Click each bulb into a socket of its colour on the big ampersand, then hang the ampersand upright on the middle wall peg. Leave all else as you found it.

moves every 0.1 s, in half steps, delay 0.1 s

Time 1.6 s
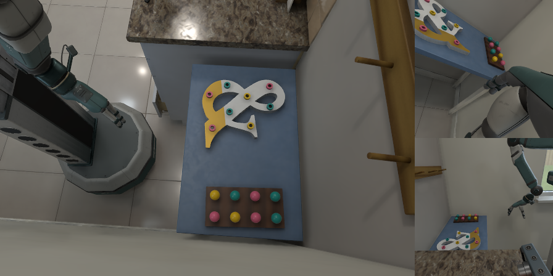C571 R425685333500600501584500446096t515488623i521606624m504606625e435555322

hold
E510496
E536485
E569471
E596459
E607455
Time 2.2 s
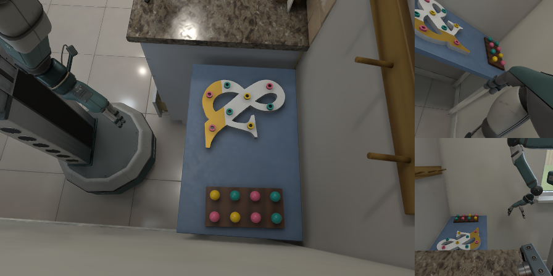C571 R425685333500600501584500446096t515488623i521606624m504606625e435555322

E597459
E568472
hold
hold
hold
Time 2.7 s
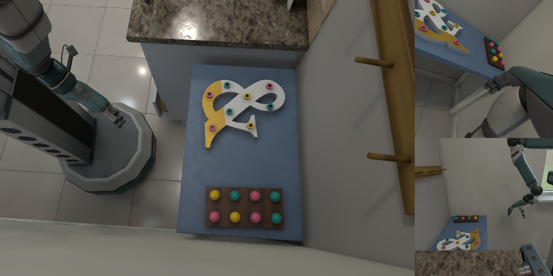C571 R425685333500600501584500446096t515488623i521606624m504606625e435555322

hold
hold
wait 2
B503500493
B509500477
B516499460
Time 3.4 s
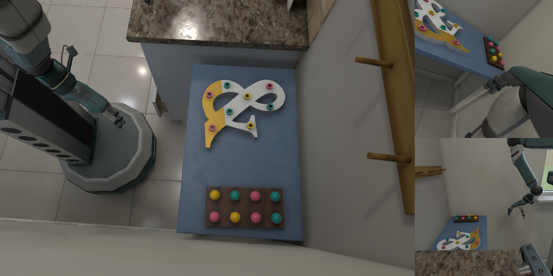C571 R425685332500600501583500445096t515488623i521606624m504606625e435555321

B520499449
B519499451
R499500498 B515499462
B508500480
hold
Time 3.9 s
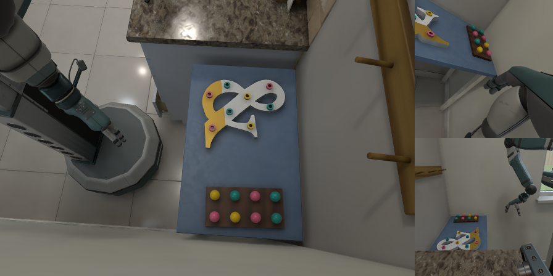C571 R428685319500600501573500432096t515488623i521606624m504606625e436555308

R499498503
hold
R500500500
hold
hold
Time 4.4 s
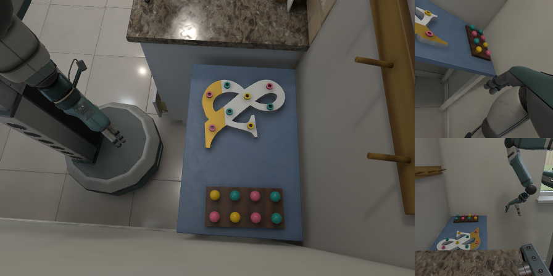C571 R428685320500600501573500432096t515488623i521606624m504606625e436554307

hold
hold
Ri501500500
Ri502500500m501500500
Ri502500500m502500500
Rm502500500
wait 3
R509492496498496501500t500502501i500497501m500498500
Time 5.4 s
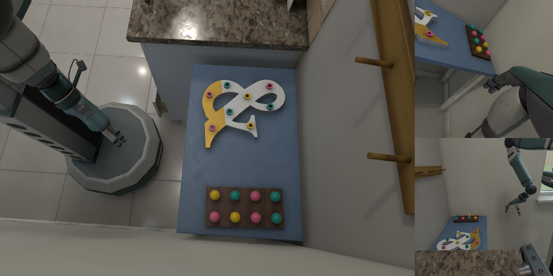C571 R428685320500600501573500432096t515488623i523605624m506606625e436554307

R520480491494490501500t500511501i500485501m500488500
R535468486487482501500t500512501
R549456482486474502500t500512501i501489500m500488500
R558448478482472504500i501490500m500488500
R562446476481472502500t500504499i500489500m500488500
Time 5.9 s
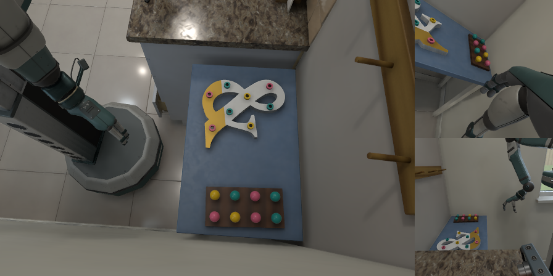C571 R435678316499600493581496442077t515500626i524590626m506594625e436545312

R564444476479472503500t500503498i500489500m500488500
R564442476479472503500t500507499i500494500m500488500
R565442475477472504500t500509500i500495500m500495500
R565442475477472504500t500511500i500496500m500496500
R567442474477474502500t500501500i500498500m500499500
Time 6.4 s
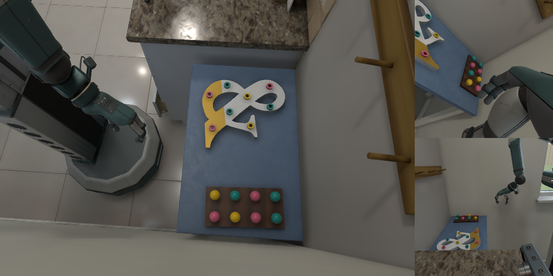C571 R452663308501596474594490467052t515510625i524577626m506576625e431526323

R567442474477474502500t500503499i500496499m500495499
R567440474475474503500t500504500i500499500m500499500
R566440472475476503500
R568440471475476503500t500501500m500501500
R569438473475476503500t500504499i500498499m500498499
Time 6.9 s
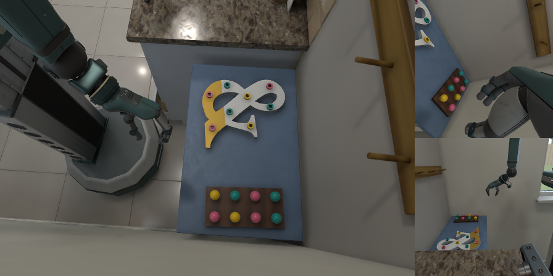C571 R471646300507588453599489493041t515517624i524573626m506573625e425514331

R571438472472478502500t500502500i500500499m501500500
R571438472472478502500i500501500m500501500
R570438470472480502500
R570438470472480502500
R568440471472482502500
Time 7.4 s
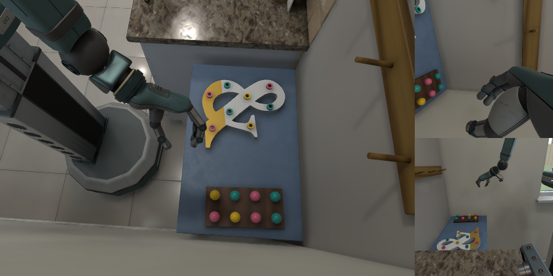C571 R490629291517574435598493517039t515520624i524574625m506574625e421509336

R563444474472482502500
R550458479478486501500
R534472487487492501500
R517486494494496501500
hold
